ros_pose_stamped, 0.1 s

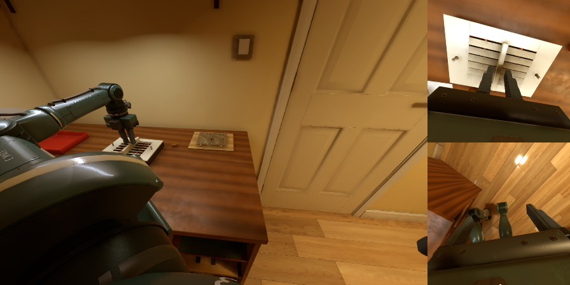R 384 -162 167, 0 0 -100, 0 -100 0, 110. L 201 695 70, -1 0 -100, 59 -81 -1, 24. Base. Head 45 34. Camera 92 63 416, 59 58 -56, 71 -71 0
right_pose: {position: {x: 0.3838, y: -0.1624, z: 0.1672}, orientation: {x: -1.000, y: 0.001, z: 0.000, w: 0.000}}
right_gripper: {position: 0.1100}
left_pose: {position: {x: 0.2007, y: 0.6954, z: 0.0700}, orientation: {x: -0.950, y: -0.311, z: 0.002, w: 0.002}}
left_gripper: {position: 0.0240}
base: {forward: 0.0000, left: 0.0000, turn_left: 0.000}
head: {pan: 0.784, tilt: 0.595}

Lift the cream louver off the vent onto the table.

right_pose: {position: {x: 0.3838, y: -0.1625, z: 0.1672}, orientation: {x: -1.000, y: 0.001, z: 0.000, w: 0.000}}
left_pose: {position: {x: 0.2007, y: 0.6955, z: 0.0579}, orientation: {x: -0.950, y: -0.311, z: 0.002, w: 0.002}}
base: {forward: -0.0001, left: 0.0001, turn_left: 0.000}
